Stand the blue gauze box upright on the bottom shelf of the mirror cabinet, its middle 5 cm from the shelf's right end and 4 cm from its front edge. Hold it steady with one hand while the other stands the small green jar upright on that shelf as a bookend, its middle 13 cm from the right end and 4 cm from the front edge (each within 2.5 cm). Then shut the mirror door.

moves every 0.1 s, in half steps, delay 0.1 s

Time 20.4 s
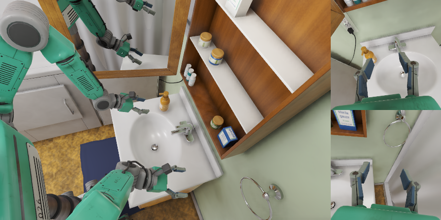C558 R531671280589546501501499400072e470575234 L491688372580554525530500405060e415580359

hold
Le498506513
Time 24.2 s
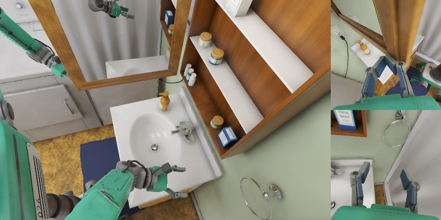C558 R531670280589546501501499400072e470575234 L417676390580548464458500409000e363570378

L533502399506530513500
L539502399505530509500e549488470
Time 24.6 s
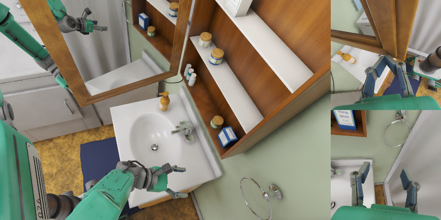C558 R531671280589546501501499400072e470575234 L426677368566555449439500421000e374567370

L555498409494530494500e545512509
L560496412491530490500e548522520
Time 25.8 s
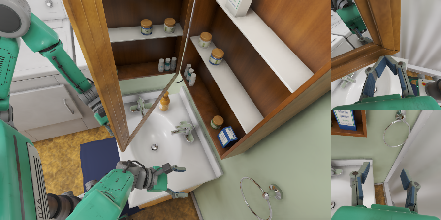C558 R531671280589546501501499400072e470575234 L474676324567545441434499425000e405574361

L565494479504460505500
L565494481504460505500
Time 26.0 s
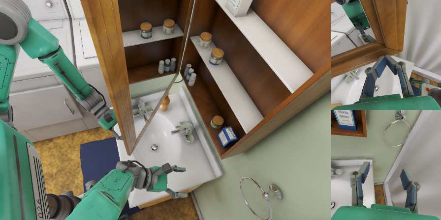C558 R531671280589546501501499400072e470575234 L481676322573547451445499416000e408572352

L566492483503460503500
L573492485503462503500e525502406
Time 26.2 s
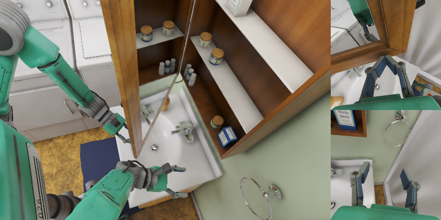C558 R531671280589546501501499400072e470575234 L488676320579549463458499409000e411571341

L577492486503462503500e524510425
L587492485503464501500e531518452
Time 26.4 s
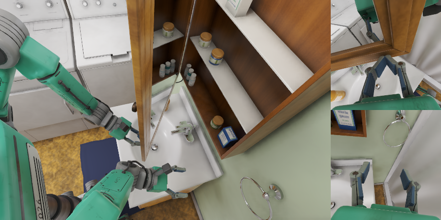C558 R531671280589546501501499400072e470575234 L497676318582551475470500404000e413572333

L599492487502470499500e541528472
L606494491499476498500e549538489
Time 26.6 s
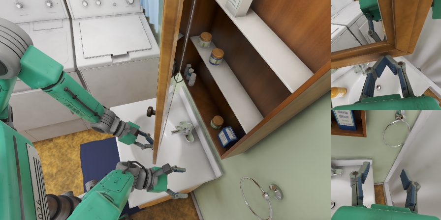C558 R531671280589546501501499400072e470575234 L508676316584552484482501402000e418575329

L608494497499480496500e551546501
L604494504500484494500e552550511
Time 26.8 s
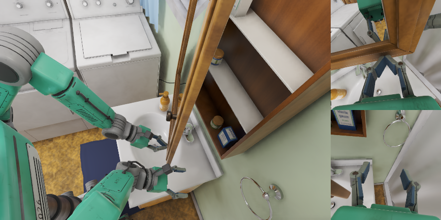C558 R531671280589546501501499400072e470575234 L520676315585551490489500401000e423580329

L601492508499488492500e552552517
L597492513499490492500e551554521
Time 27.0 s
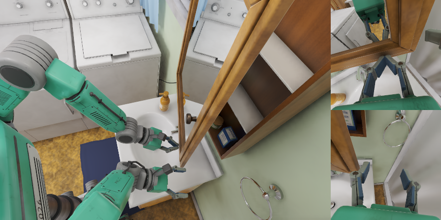C558 R531671280589546501501499400072e469575234 L528676316587550494492500400000e426583330

L590492518500490494500e547556523
L578492519500490494500e540554521
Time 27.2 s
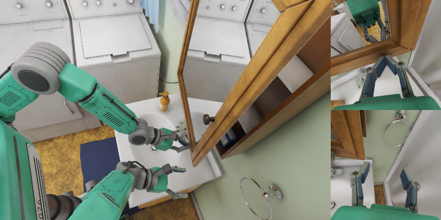C558 R531671280589546501501499400072e470575234 L539676317588548496496500400000e431588331

L563494520500492494500e533550517
L548494518501494496500e526540509
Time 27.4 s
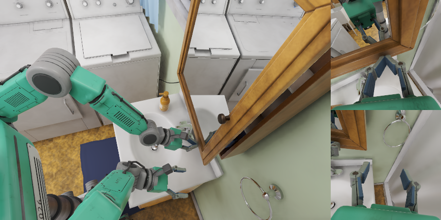C558 R531671280589546501501499400072e469575234 L549676318589546499499500400000e437596334

L535492516501496496500e521532506
L528492514501496496500e518528509
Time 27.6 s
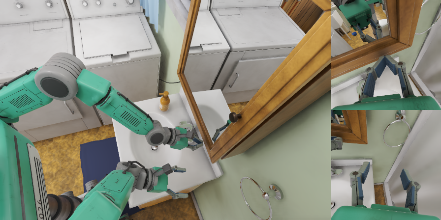C558 R531671280589546501501499400072e469575234 L553675320589545501501500400000e439599334

L528494514e518530511
L518496511499498498500e513524508
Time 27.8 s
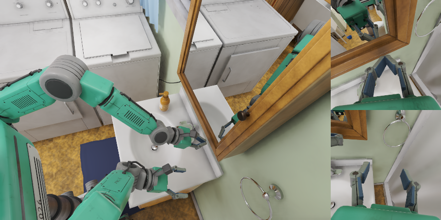C558 R531671280589546501501499400072e470575234 L557675321589545502502500400000e440601335

Le508514504
hold
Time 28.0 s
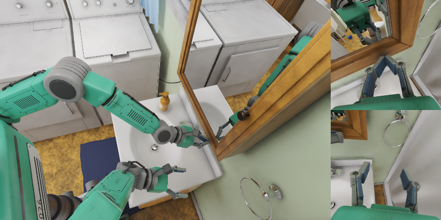C558 R531671280589546501501499400072e470575234 L558676322590544502502500400000e441602335

hold
hold
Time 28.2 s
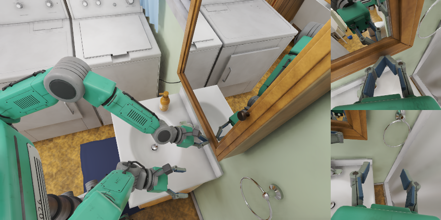C558 R531671280589546501501499400072e469575234 L558675322590544502503500400000e441602336

L498496501
L488496502500498500540
L456496499500498500540
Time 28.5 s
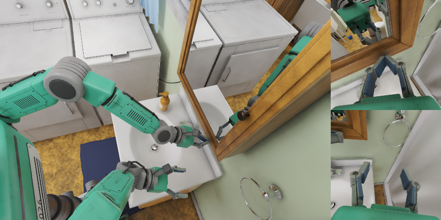C558 R531671280589546501501499400072e469575234 L558675322590544502503500400000e440601335

L425496497499500498540
L408494494501500497540e470462539
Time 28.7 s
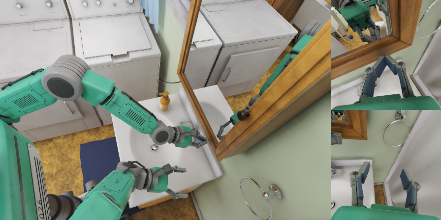C558 R531671280589546501501499400072e469575234 L552675321590544503503500400014e437597339

L407496492500500500524
L420498492
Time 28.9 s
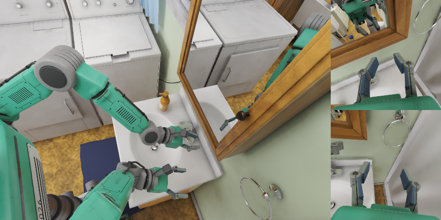C558 R531671280589546501501499400072e470575234 L542675320590543503504500400048e433592342

L439498494
L470498497
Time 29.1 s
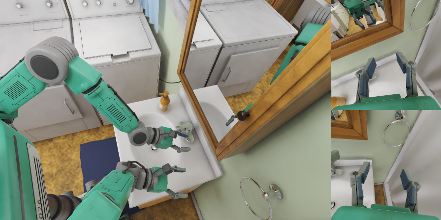C558 R531671280589546501501499400072e470575234 L535675320590544503503500400050e432591343

L491498499
hold
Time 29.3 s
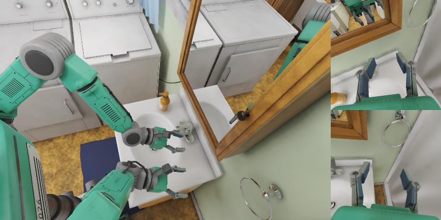C558 R531671280589546501501499400072e470575234 L531675319590544503503500400050e430589344

hold
hold
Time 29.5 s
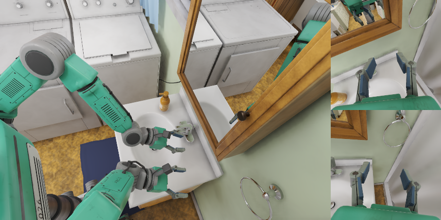C558 R531671280589546501501499400072e470575234 L532675319590544503503500400050e430589344

hold
L496498501
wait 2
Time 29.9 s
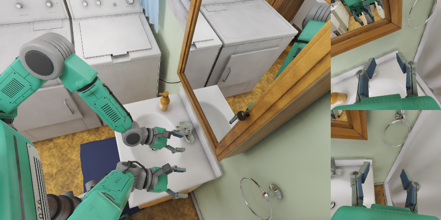C558 R531671280589546501501499400072e470575234 L531675320590544503503500400050e430589344

L498496501
hold
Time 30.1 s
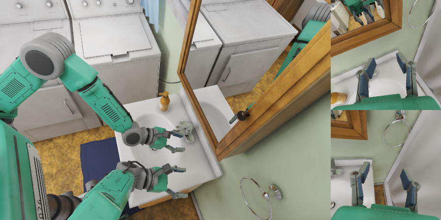C558 R531671280589546501501499400072e470575234 L531675320590544503503500400050e430589344

hold
hold
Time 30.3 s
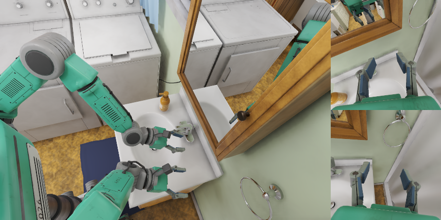C558 R531671280589546501501499400072e470575234 L532675320590544503503500400050e430589344

hold
hold
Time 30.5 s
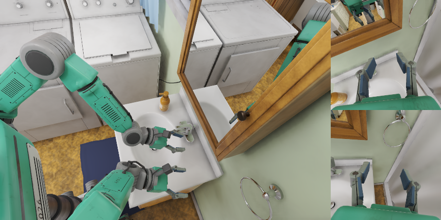C558 R531671280589546501501499400072e470575234 L532675320590544503503500400050e430589344

hold
hold
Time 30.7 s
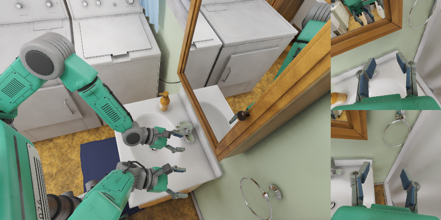C558 R531671280589546501501499400072e470575234 L532675320590544503503500400050e430589344

done
